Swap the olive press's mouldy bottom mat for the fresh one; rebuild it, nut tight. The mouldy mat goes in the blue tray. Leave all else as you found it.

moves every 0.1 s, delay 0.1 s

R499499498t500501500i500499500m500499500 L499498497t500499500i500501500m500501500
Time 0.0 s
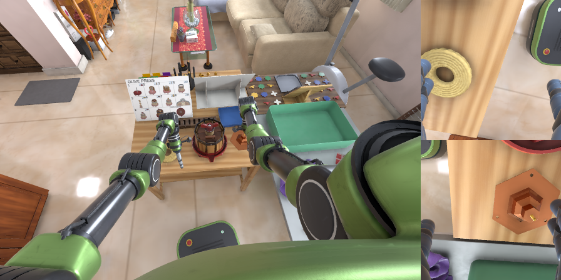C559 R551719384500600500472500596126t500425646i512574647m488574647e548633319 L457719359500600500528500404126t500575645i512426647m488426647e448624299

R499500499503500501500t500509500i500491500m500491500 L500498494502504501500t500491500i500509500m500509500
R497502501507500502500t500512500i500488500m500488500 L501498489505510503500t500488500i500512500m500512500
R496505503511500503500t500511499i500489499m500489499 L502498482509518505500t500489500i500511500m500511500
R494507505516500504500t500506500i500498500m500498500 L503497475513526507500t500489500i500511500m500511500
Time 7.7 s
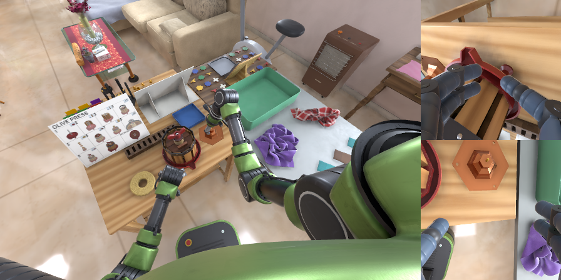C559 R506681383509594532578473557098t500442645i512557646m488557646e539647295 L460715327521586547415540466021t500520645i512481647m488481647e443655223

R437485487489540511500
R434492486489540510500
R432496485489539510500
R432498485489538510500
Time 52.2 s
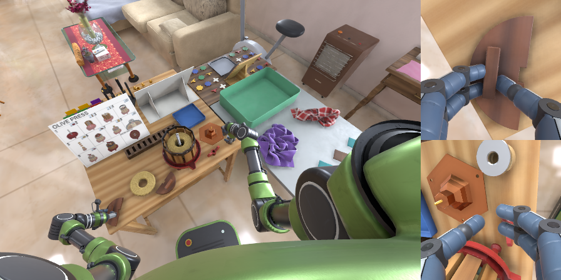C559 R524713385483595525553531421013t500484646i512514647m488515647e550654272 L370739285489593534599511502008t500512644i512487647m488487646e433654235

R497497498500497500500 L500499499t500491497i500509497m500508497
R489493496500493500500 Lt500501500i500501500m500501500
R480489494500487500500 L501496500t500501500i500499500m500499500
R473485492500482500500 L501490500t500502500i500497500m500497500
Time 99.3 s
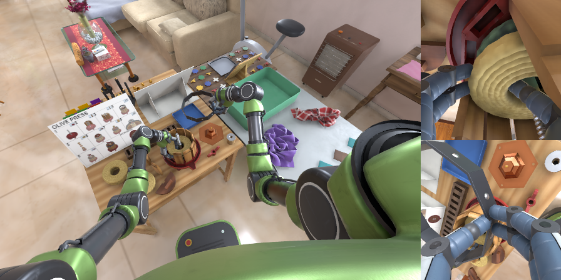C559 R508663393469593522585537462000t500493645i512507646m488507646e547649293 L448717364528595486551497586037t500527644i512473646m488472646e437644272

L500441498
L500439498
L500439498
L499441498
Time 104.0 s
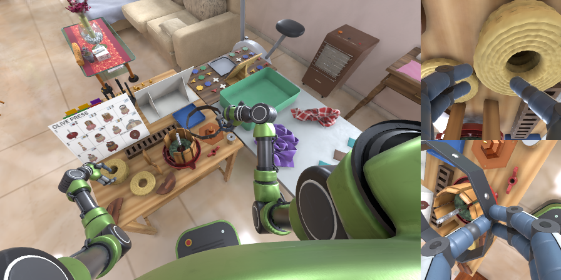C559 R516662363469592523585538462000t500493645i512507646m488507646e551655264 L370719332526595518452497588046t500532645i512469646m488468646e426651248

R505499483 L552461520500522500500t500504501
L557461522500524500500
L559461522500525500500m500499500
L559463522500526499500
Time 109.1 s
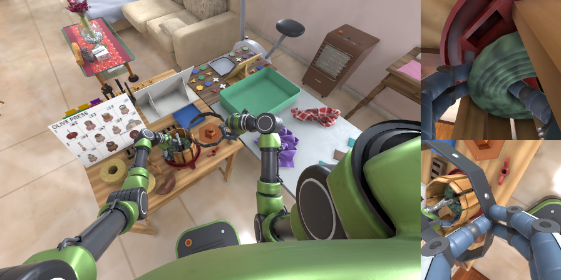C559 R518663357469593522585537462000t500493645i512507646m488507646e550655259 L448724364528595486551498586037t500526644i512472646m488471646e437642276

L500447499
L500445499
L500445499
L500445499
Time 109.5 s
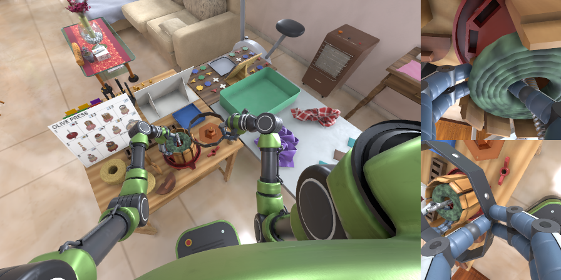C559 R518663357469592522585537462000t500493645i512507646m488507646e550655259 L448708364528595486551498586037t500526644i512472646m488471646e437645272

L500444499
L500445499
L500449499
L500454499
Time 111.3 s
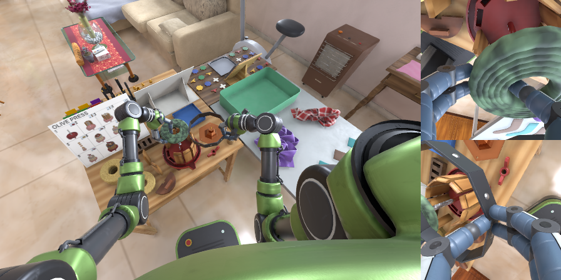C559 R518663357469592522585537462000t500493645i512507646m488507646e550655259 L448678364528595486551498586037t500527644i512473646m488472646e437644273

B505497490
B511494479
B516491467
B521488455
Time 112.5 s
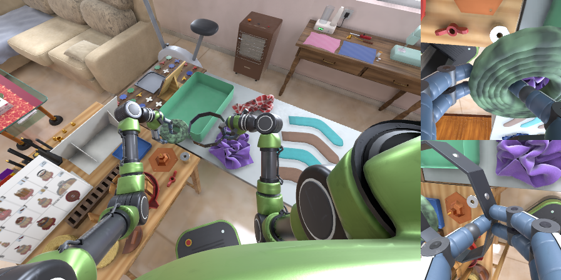C559 R518662357469593522585537462000t500493645i512507646m488507646e549655258 L448678364528595486551498586037t500527644i512473646m488472646e436644269

B534479426
B532481431
B529483438
B525485447
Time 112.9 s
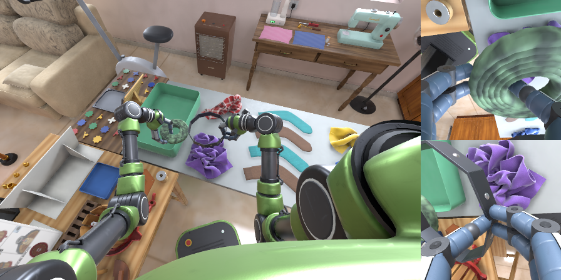C559 R518663356469592522585537462000t500493645i512507646m488507646e549655258 L448678363528595486551498586037t500527645i512473646m488472646e436644268

B520488456
B515491467
B510494478
B505498490
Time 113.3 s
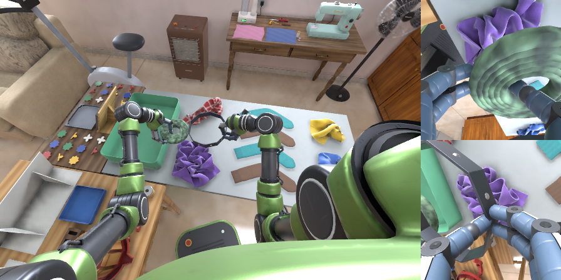C559 R518663356469592522585537462000t500493645i512507646m488507646e549655258 L448679363527595486551498586037t500527645i512473646m488472646e436644270

hold
hold
hold
hold
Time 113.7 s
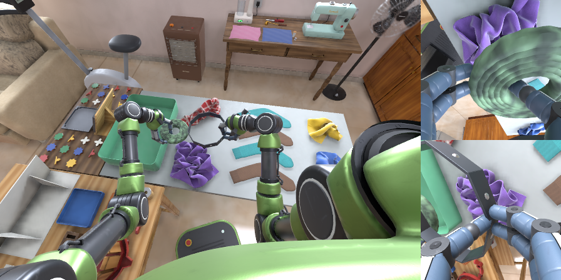C559 R518662357469592522585537462000t500493645i512507646m488507646e551655259 L448678364528595486551498586037t500527645i512473646m488472646e438644273

hold
hold
L501498499
hold
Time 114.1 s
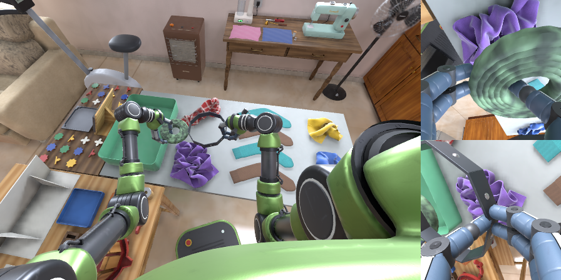C559 R518663357469593522585537462000t500493645i512507646m488507646e550655259 L448679364528595486551498586037t500527645i512473646m488472646e437644272

hold
hold
hold
hold
L487498490500496500500
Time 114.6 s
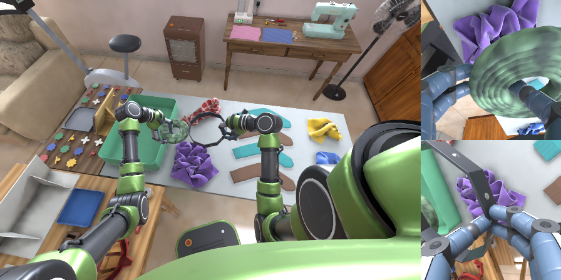C559 R518662357469592522585537462000t500493645i512507646m488507646e550655260 L448678364528595486551498586037t500527645i512473646m488472646e437644273

L472498479500492500500
L456498468501488500500
L446498461501486500500
L441499458501484500500
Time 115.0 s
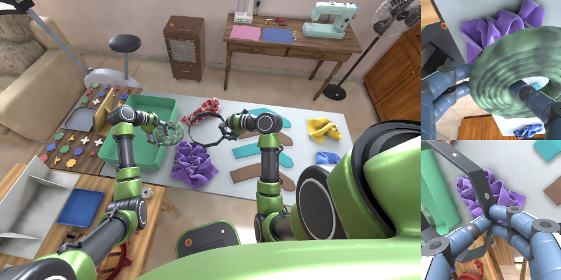C559 R518663357469592522585537462000t500493645i512507646m488507646e550655259 L441678359528595488545498589037t500527645i512473646m488472646e435646267

L439499456500483500500
L439499456500483500500
L440499457500483500500
L440499457500483500500t500478493m500521493
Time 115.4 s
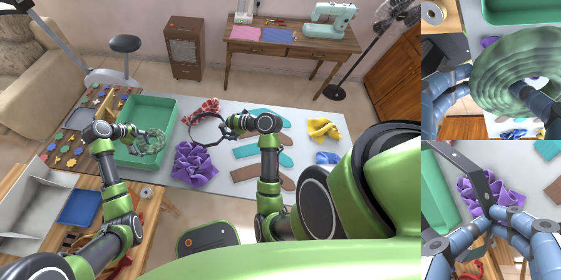C559 R518662357469592522585537462000t500493645i512507646m488507646e551655260 L422678346530595494527497596037t500527645i512473646m488472646e433650256

L440501456500483500500
L440504456500484500500
L441509457500484500500
L442516458500483500500
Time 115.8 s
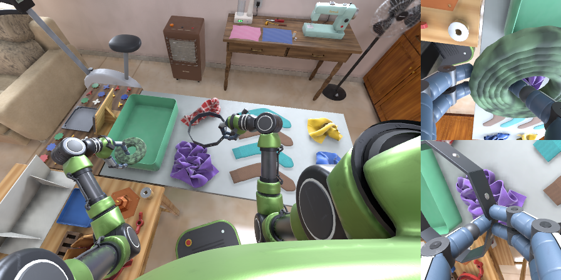C559 R518662357469592522585537462000t500493645i512507646m488507646e551655260 L399679330531595501506497600037t500527645i512473646m488472646e431652246

L444524459499482500500
L446530461499482501500
L448535462500483501500
L449538463500483501500
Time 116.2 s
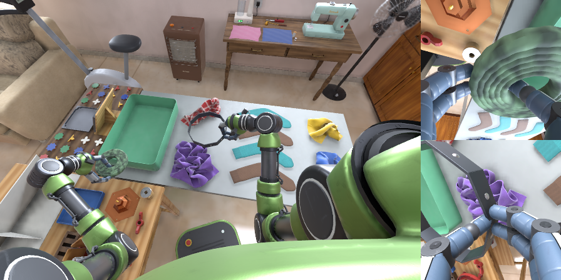C559 R518662357469592522585537462000t500493645i512507646m488507646e551655260 L381687318531595507486498599037t500527645i512474646m488472646e430653241

L450540463500483501500
L450540464500483501500
L450540464500483501500
L450540464500483501500
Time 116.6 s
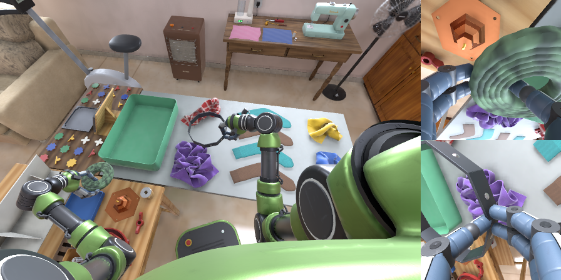C559 R518662357469592522585537462000t500493645i512507646m488507646e551655260 L366699307529595512469498595037t500527645i512474646m488472646e429653239

L450540463500483501500
L450539464500483501500
L451539464500483501500
L455535468500485501500
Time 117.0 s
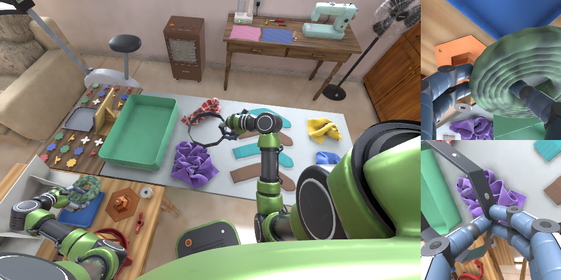C559 R518662357469593522585537462000t500493645i512507646m488507646e551655260 L347714294526595518449498586037t500527645i512474646m488473646e420651238

L462530472500487501500
L475519482
hold
hold
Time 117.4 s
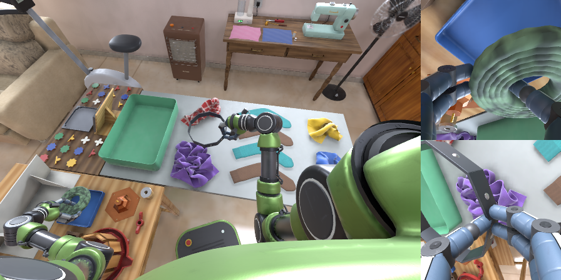C559 R518662357469593522585537462000t500493645i512507646m488507646e551655260 L336724287524595521438498579037t500527645i512474646m488473646e414649238

L500498498500499501500
hold
L501498499500500501500
L501506499
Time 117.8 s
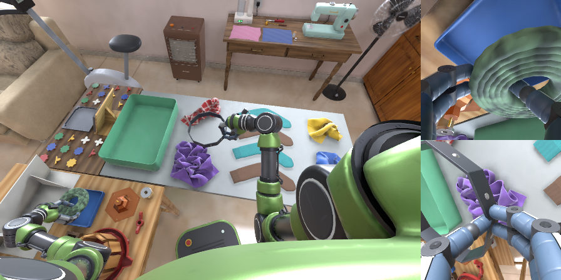C559 R518663357469593522585537462000t500493645i512507646m488507646e551655260 L334724286523595521437498578037t500527645i512474646m488473646e413649238

L502520499
L502532499501500501500
L502539499
L500536500
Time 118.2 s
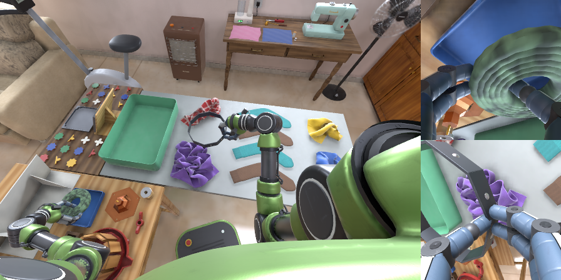C559 R518662357469593522585537462000t500493645i512507646m488507646e551655260 L335730286523595521438498578037t500527645i512474646m488473646e412648239

L500529499
L500518499
L501509499500500501500
L501502499
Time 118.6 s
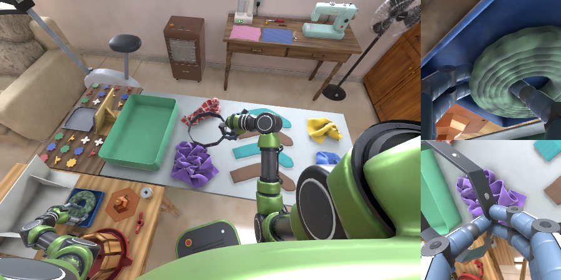C559 R518662357469593522585537462000t500493645i512507646m488507646e551655260 L335741286523595522437497578037t500527645i512474646m488473646e406646240

hold
hold
hold
hold
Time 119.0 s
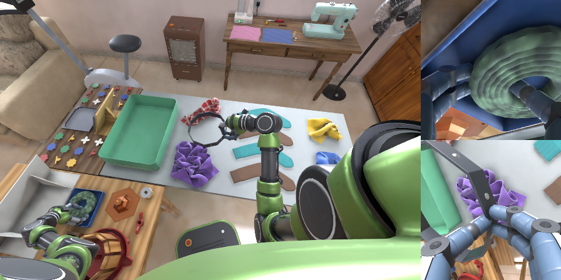C559 R518662357469593522585537462000t500493645i512507646m488507646e551655260 L335742286522595521437497578037t500527645i512474646m488473646e405646240

L502499500
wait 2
L502499500t500488497i500510497m500510497
Lt500499500i500500501m500500501
Lt500501500i500498500m500498500
Lt500502500i500497500m500497500
Lt500503500i500496500m500497500
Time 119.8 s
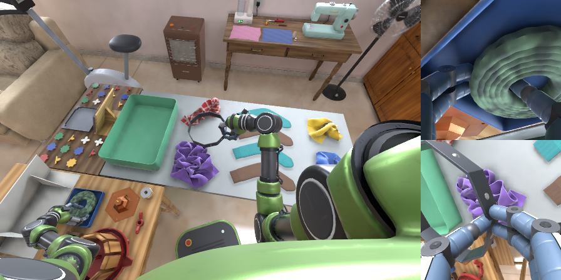C559 R518662357469593522585537462000t500493645i512507646m488507646e551655260 L335742286522595521437497578040t500530645i512473646m488471646e406646241

hold
Lm500499500
Li500497501
L501495499
L501488499
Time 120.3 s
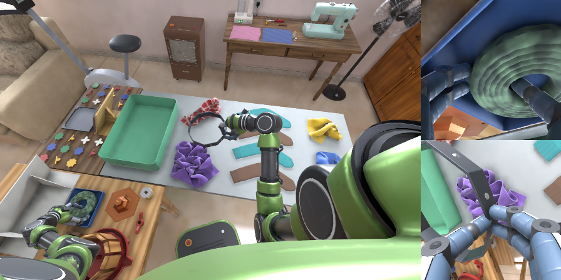C559 R518662357469593522585537462000t500493645i512507646m488507646e551655260 L335742286522595521437497578046t500532645i512470646m488469646e406646241

L501478499i500498500
L501466499t500501500m500499500
L501455499500502500500t500505500i500496500m500495500
L501445499500505500500
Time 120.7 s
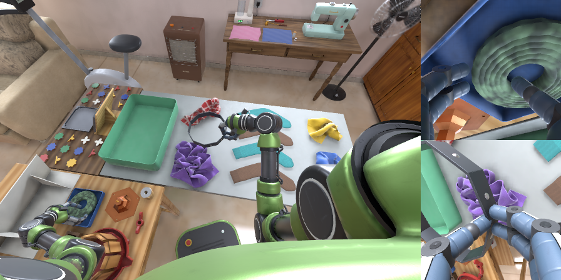C559 R518662357469593522585537462000t500493645i512507646m488507646e551655260 L335736286522595521437497578047t500532645i512468646m488468646e410648239

L501442499500508500500
L501445499500510500500t500502500i500498500
L501457499500509499500
L501473500500506499500
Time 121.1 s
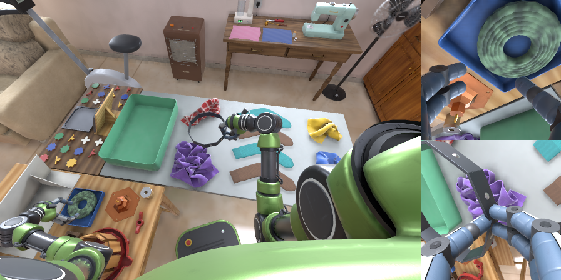C559 R518662357469593522585537462000t500493645i512507646m488507646e551655260 L335718286523595520443496582056t500537645i512464646m488464646e414649238

hold
hold
hold
L501499499
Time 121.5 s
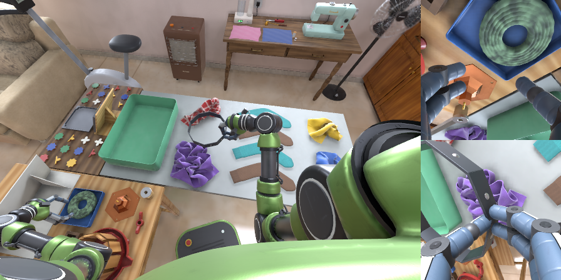C559 R518662357469593522585537462000t500493645i512507646m488507646e551655260 L335712286524595518448497585056t500537645i512464646m488464646e414649238

hold
B497501506
B492504516
B486507528
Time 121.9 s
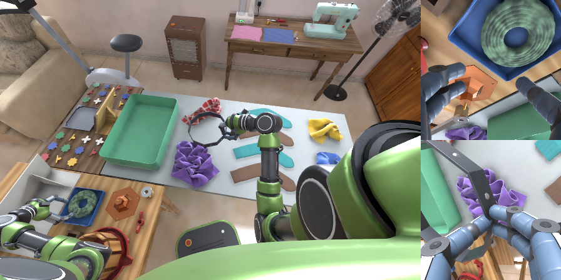C559 R518663357469593522585537462000t500493645i512507646m488507646e551655259 L335712286524595518448497585056t500537645i512464646m488464646e413649238

B480509539
B475511549
B470513558
B466515566
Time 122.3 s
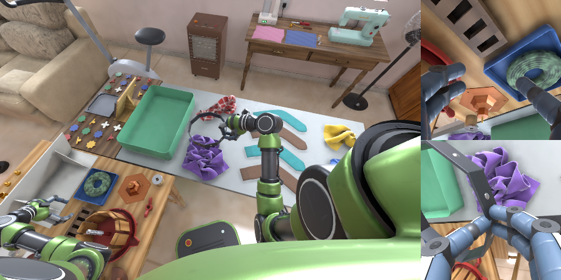C559 R518662356469593522585537462000t500493645i512507646m488507646e552655260 L335712285524595518448497585056t500537645i512464646m488464646e414649241

B463516572
B461516576
B460516578
B460516579
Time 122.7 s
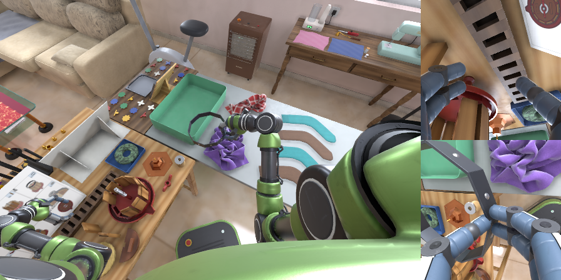C559 R518662357469593522585537462000t500493645i512507646m488507646e553655260 L335712286525595518448497585056t500537645i512464646m488464646e415649243

B460516578
B461516575
B464515570
B468514564
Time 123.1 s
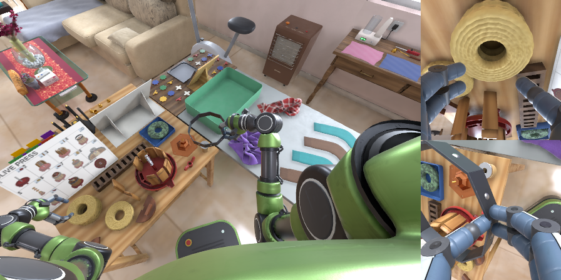C559 R518662357469593522585537462000t500493645i512507646m488507646e553655261 L335712286525595519448497585056t500537645i512464646m488464646e415649243

B472512557
B476511547
B481509536
B487506525
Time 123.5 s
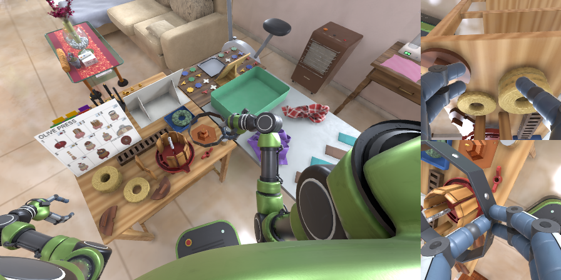C559 R518662358469593522585537462000t500493645i512507646m488507646e552655262 L335712287525595519448497585056t500537645i512464646m488464646e414649241

B494503514
hold
hold
hold
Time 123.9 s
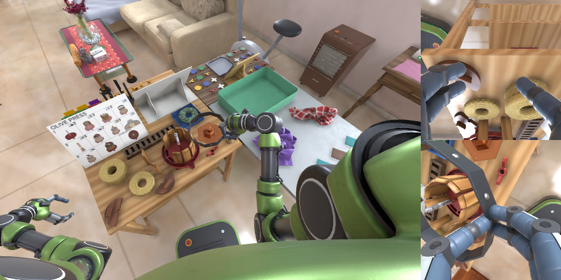C559 R518662358469593523585537462000t500493645i512507646m488507646e551655261 L335712287525595519448497585056t500537645i512464646m488464646e414649239

hold
hold
hold
hold
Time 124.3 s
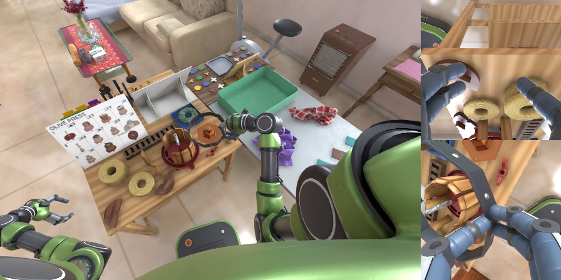C559 R518662357469593522585537462000t500493645i512507646m488507646e551655260 L335712286525595518448497585056t500537645i512464646m488464646e414649238

hold
hold
L512502505500505500500
L523506510500510500500
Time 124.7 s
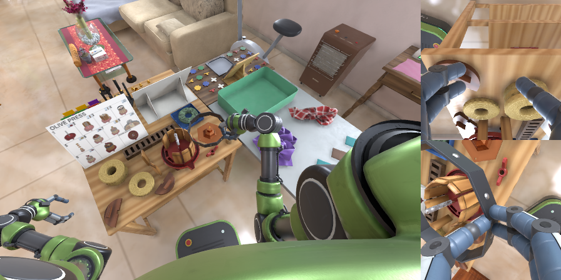C559 R518663357469593522585537462000t500493645i512507646m488507646e551655260 L336712286525595518449497586056t500537645i512464646m488464646e414649238

L536510516500516500500
L544512520500519500500
L549513522500521500500
L551514524500522500500
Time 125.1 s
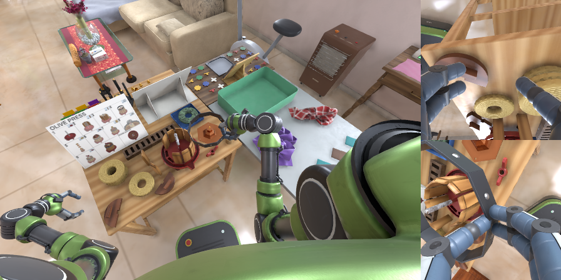C559 R518662357469593522585537462000t500493645i512507646m488507646e551655260 L347715292527595513464497593056t500537645i512464646m488464646e418650239

L551514524500523500500
L551515524500523499500
L551515524500523499500
L552515524501523499500
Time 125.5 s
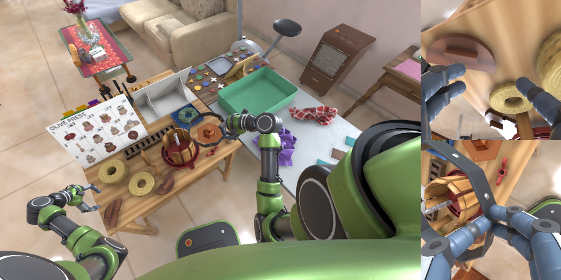C559 R518663357469593522585537462000t500493645i512507646m488507646e551655260 L363721300530595505489498599056t500537645i512464646m488464646e423652240

L551514524501523500500
L552514523500523499500
L551515524500522499500
L550514523500522499500
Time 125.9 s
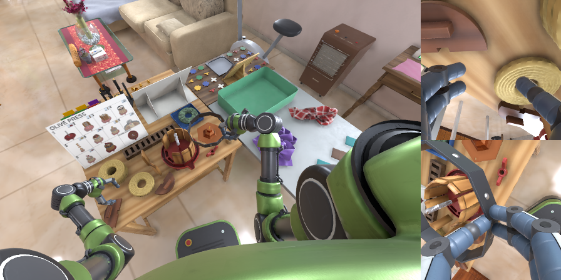C559 R518662357469593522585537462000t500493645i512507646m488507646e551655260 L380726308530595497516498599056t500537645i512464646m488464646e428653242

L545513521501520500500
L539510517501517500500
L526506511501511500500
L513503505
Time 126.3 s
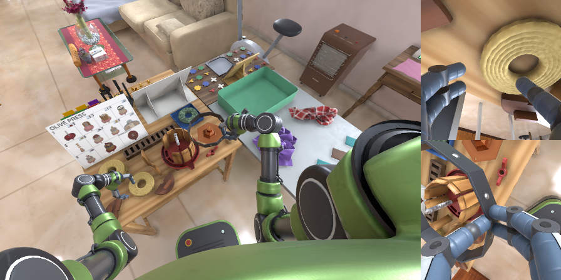C559 R518663357469593522585537462000t500493645i512507646m488507646e551655260 L394730314529595491537498593056t500537645i512464646m488464646e430653244

hold
hold
hold
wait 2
L500499499
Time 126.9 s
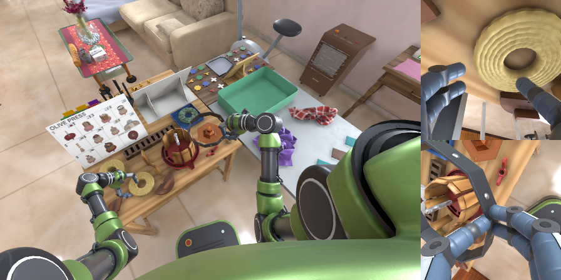C559 R518663357469593522585537462000t500493645i512507646m488507646e551655260 L396731315529595490540497592056t500537645i512464646m488464646e430653245

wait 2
L500509499
L500520498
L500528498
L500528498
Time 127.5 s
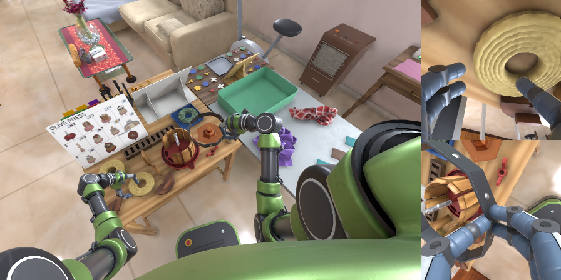C559 R518662357469592522585537462000t500493645i512507646m488507646e550655260 L396734315529595490540497592056t500537645i512464646m488464646e429652246

L500523499500500500500
L500517498t500496500i500504500m500504500
L500510499t500488500i500512500m500512500
L500505499500500500500t500488500
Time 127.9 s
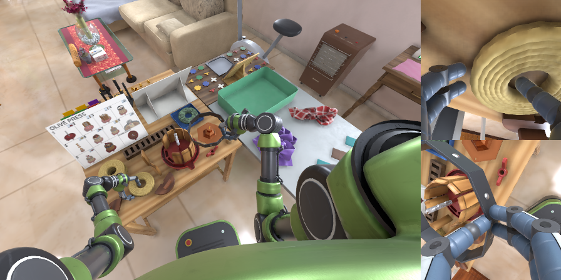C559 R518663357469593522585537462000t500493645i512507646m488507646e551655260 L396742315530595490540498592053t500535645i512466646m488466646e427651248

Lt500496500i500503500m500503500
Lt500495498i500503499m500504499
Lt500485495i500509498m500512497
Lt500476490i500516495m500520494
